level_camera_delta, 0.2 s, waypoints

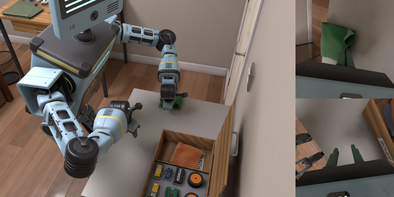R -95 980 808, 15 97 21, 81 0 -59, 40. L 104 1077 1087, 10 88 46, -17 47 -87, 3. Base. Camera 1096, -1 69 73, 100 2 0

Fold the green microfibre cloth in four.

R500500500 L502501508500500500497 B500500500
